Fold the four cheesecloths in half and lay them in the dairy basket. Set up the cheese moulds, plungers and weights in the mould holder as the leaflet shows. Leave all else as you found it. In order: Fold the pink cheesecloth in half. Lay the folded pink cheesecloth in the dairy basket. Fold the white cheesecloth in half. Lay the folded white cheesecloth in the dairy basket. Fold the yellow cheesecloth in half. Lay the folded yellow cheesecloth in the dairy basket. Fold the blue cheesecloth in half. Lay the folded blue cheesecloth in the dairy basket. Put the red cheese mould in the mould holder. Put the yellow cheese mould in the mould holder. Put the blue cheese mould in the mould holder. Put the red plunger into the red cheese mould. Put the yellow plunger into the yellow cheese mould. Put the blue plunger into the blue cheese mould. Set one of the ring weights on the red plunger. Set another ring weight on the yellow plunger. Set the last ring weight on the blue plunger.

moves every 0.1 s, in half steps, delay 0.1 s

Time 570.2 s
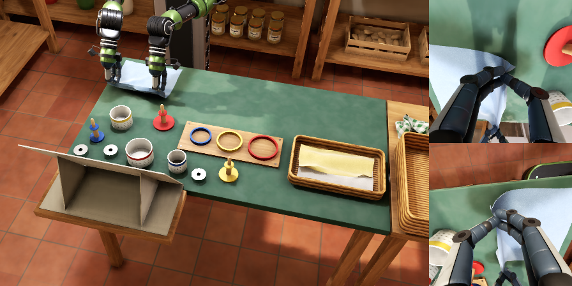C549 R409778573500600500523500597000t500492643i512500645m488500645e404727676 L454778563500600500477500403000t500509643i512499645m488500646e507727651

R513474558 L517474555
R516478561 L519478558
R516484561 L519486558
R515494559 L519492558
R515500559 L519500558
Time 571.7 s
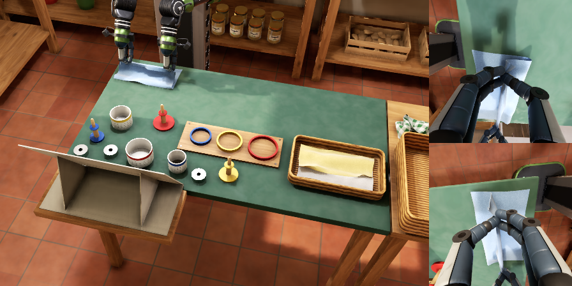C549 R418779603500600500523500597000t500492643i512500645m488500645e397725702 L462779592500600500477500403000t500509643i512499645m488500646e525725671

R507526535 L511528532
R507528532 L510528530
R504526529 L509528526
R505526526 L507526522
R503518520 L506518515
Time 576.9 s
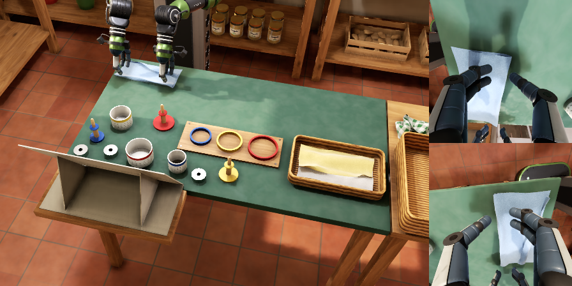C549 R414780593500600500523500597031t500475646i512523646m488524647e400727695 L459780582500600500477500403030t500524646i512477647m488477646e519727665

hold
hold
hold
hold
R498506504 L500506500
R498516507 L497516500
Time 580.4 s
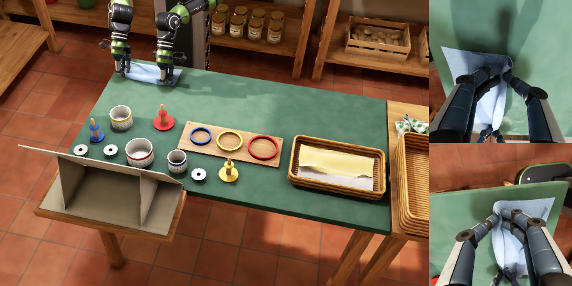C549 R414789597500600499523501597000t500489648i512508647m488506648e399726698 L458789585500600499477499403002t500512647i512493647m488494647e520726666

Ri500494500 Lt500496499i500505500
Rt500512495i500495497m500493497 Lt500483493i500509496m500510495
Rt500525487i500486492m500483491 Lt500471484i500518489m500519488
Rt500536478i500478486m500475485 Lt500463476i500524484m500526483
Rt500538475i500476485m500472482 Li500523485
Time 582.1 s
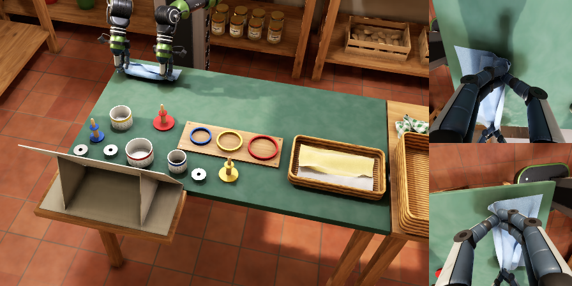C549 R414783597500600500523500597000t500489646i512502646m488503647e399726699 L458782585500600500477500403000t500509645i512500645m488499646e520726666

R497466490 L500466493
L500480497
hold
hold
hold
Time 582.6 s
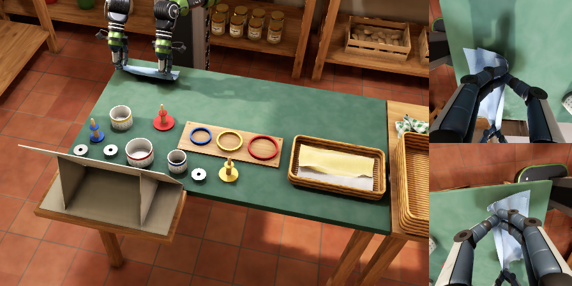C549 R413776595500600500523500597000t500489646i512502646m488503647e400726696 L458776584500600500477500403000t500509645i512500645m488499646e519727665

hold
R498484494 L498484494
R496468485 L498470487
R494454475 L495454476
R493448470498500501500 L494448472
R492446466 L492446466498500501500
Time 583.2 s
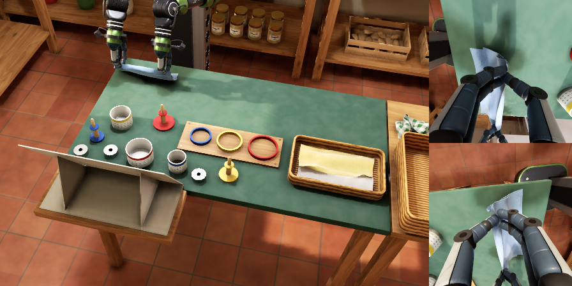C549 R412772592500600500523500597000t500489646i512502646m488503647e401727694 L457772581500600500477500403000t500509645i512500645m488499646e518727664

R489446463 L492446463
R490448457 L493450460
R489452456498500501500 L490452457497500500500
R489456453 L491456454
R489460453 L488458451
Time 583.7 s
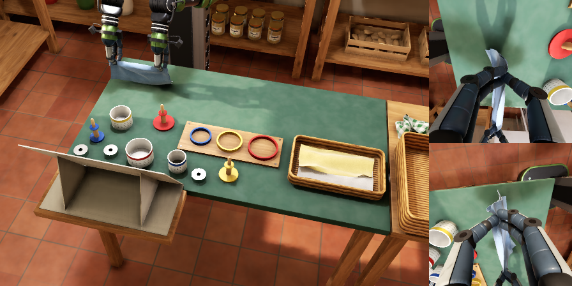C549 R411762584500600499524501597000t500489646i512502646m488503647e402727686 L455762574499600499477499403000t500509645i512500645m488499646e512727658

R487464452497500500500 L488462451
R488466451 L488466451498500501500
R488470454 L489472453
R490476457498500501500 L490478457497500500500
R493484470 L494484469497500500500
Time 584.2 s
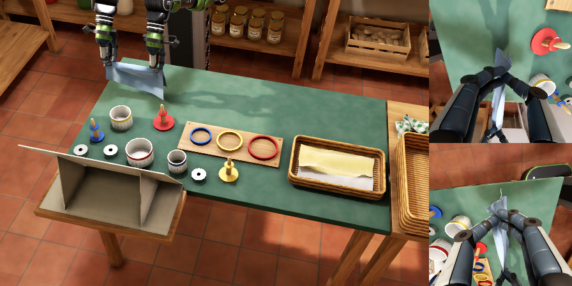C549 R408756574500600498523502597000t500489646i512502646m488503647e404727675 L453756564499600498477498403000t500509645i512500645m488499646e506727649

hold
hold
hold
hold
hold
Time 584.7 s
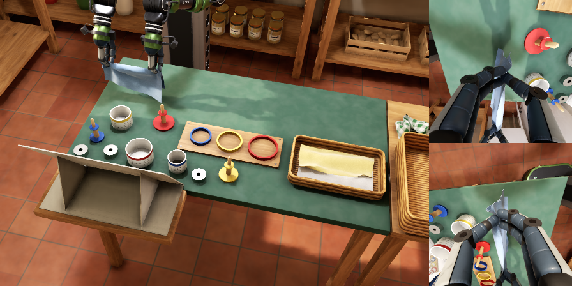C549 R407754571499600498523503597000t500489646i512502646m488503647e404727671 L452754561499600497477497403000t500509645i512500645m488499646e504727646

hold
hold
hold
hold
hold
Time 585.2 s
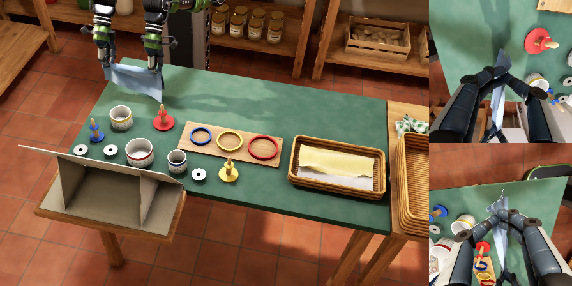C549 R407754571499600497523503597000t500489646i512502646m488503647e404727671 L452754560499600497477497403000t500509645i512500645m488499646e504727646

hold
hold
hold
hold
hold
hold
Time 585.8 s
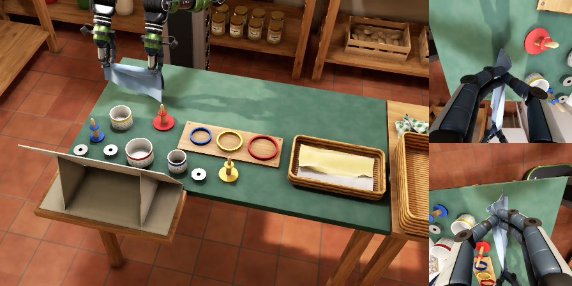C549 R407754571499600497523503597000t500489646i512502646m488503647e404727671 L452754561499600497477497403000t500509645i512500645m488499646e504727646

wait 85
R500508503 L501508502
R501516504498500501500 L501516504
R501526504 L502524506498500501500
R500528507497500500500 L502528506
R502530509497500500500 L503530508
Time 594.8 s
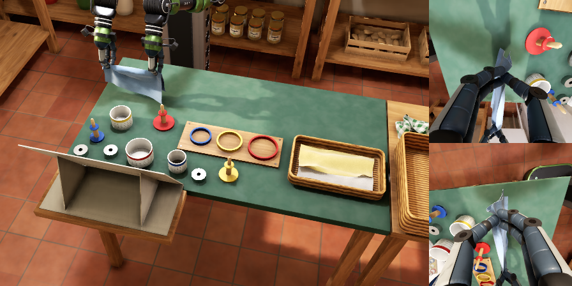C549 R408757571499600497523503597000t500489646i512502646m488503647e404727672 L452757561499600497477497403000t500509645i512500645m488499646e504727647

R501530512496500501500 L503530510496500501500
R502530513 L502530513
R504530515496500501500 L504530515496500501500
R503528518496500501500 L506528518496500501500
R504528522496500501500 L507528522496500501500
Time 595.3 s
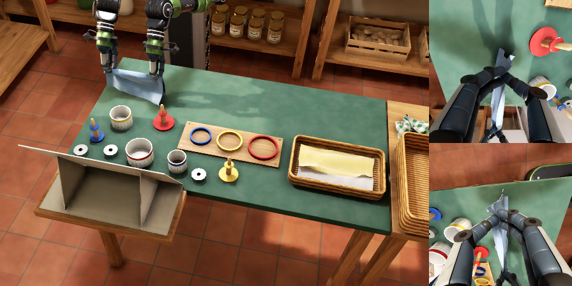C549 R408763573499600495523505597000t500489646i512502646m488503647e404727677 L453763563499600495477495403000t500509645i512500645m488499646e507727650

R506524528494500502500 L506526528494500502500
R508524534494500502500 L508524534494500502500
R510520540494500502500 L510520540494500502500
R511518544496500501500 L511518544496500501500
R512516549496500501500 L513514548496500501500
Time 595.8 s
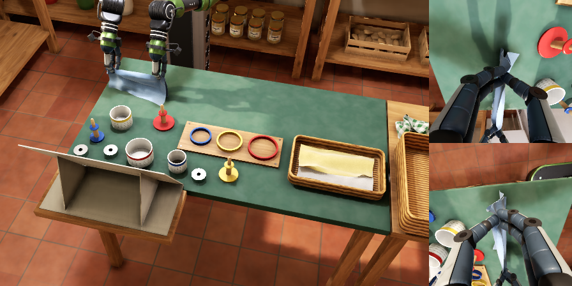C549 R409768579497600491523509597000t500489646i512502646m488503647e403727684 L454768568498600491477491403000t500509645i512500645m488499646e511727657

R511512552496500501500 L513512550496500501500
R511510554 L514510555
R512510556497500500500 L514510555
R513512553 L513512553
R511516552 L513516550
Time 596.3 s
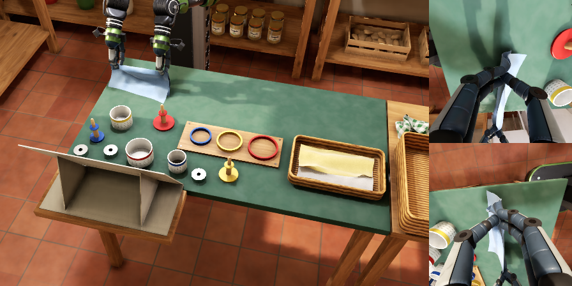C549 R411770588497599489523511597000t500489646i512502646m488503647e400727695 L456770577497599489477489403000t500509645i512500645m488499646e518727665

R511522547 L511522547
R511526544 L511526544498500501500
R510530540 L511532542
R509534538 L509534538
R508532534 L508532534
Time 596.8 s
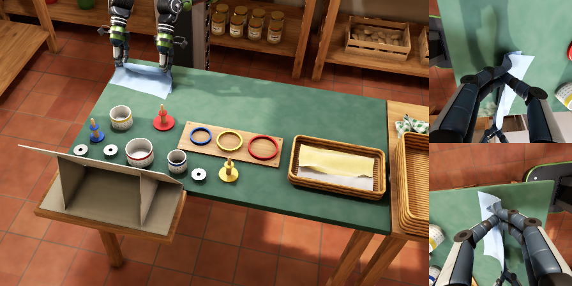C549 R413774597497599489523512597000t500489646i512502646m488503647e397725703 L458774586497599489477488403000t500509645i512500645m488499646e525725670

R507532532 L508532531
R506530528 L509530528
R505530526 L506530525
R505528524 L505528524
R504526522 L506526521
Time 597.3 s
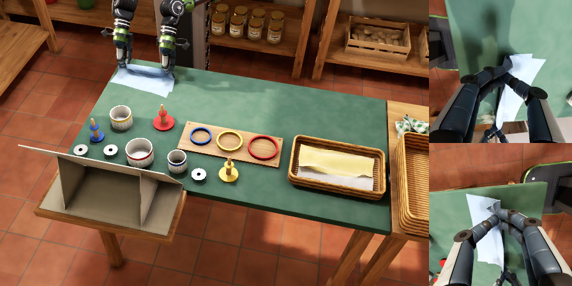C549 R415781603497599489523512597000t500489646i512502646m488503647e395723708 L460781592497599488477488404000t500509645i512500645m488499646e530724673

R503524518 L506524518
R502522516 L505522516
R503516510 L504516512
hold
hold
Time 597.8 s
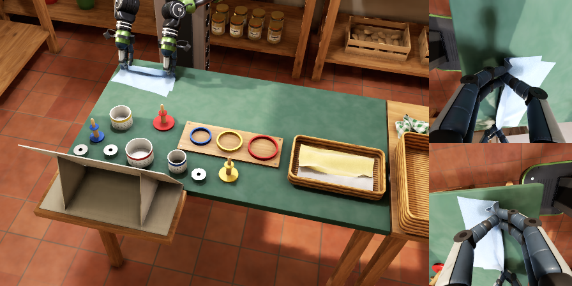C549 R416786606497599489523512597000t500489646i512502646m488503647e393723710 L461786595497599488477488404000t500509645i512500645m488499646e532723674

hold
L500500500
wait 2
R500500503t500536477i500477486m500473484 L501500502502500499500t500468479
R501500504t500526484i500487491m500483489 L501500504t500478486i500512492m500513491
R500502507503500500500t500505495i500505498m500504497 L502502506503500498500t500498497i500493499m500493499
R502502509t500489499i500519501m500518500 L502502509t500513501i500481502m500482501
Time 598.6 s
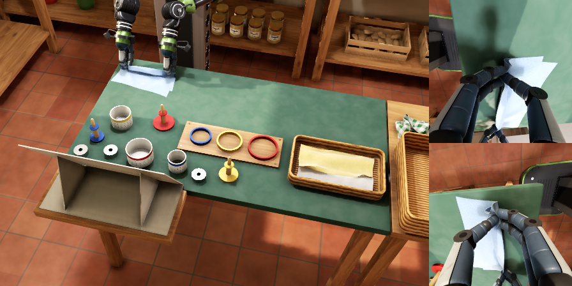C549 R416786606497599489523512597000t500490646i512503645m488504647e393723710 L461786596497599489477489403000t500509644i512499645m488499645e532723674

R502502509504500499500t500485500i500520502m500519500 L502502509504500499500t500517502i500478502m500478502
R503500510504500499500t500485502i500518502m500517501 L503500510t500516502i500482502m500482502
R503500510504500499500t500493501i500507501m500508501 L504500512504498499500t500507500i500492500m500491500
R502500513504500499500t500498500m500502500 L505500514504498499500t500501500i500498500m500498500
R504500515504500499500 L504500515504500499500
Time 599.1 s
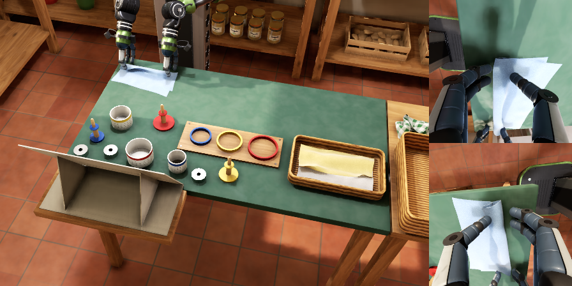C549 R416786608498600491523509597031t500475646i512524647m488524647e393723710 L461786597498600491477491403031t500525645i512477646m488477646e532723674

R505500516504500499500 L504500515504500499500
R504498519506500498500 L503498518506500498500
R506498521 L504498522506500498500
R506498525506500498500 L505496526506500498500
R506496528506500498500 L506496528504500499500
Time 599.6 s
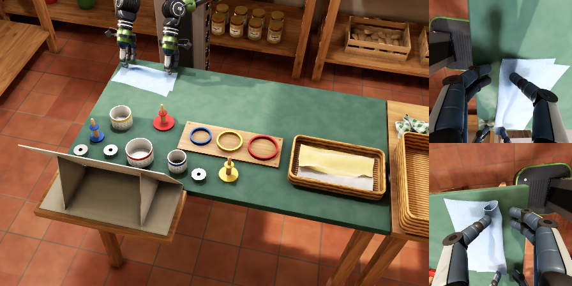C549 R417786611499600495523505597031t500475645i512523647m488523646e392722711 L462786601499600495477495403030t500524646i512477646m488477647e533723674

R505494524 L505494524504500499500
R503492518504500499500 L505492516504500499500
R503484508504500499500 L503484508506500498500
R501476502504500499500 L500476500
R501472494504500499500 L499472496504500499500
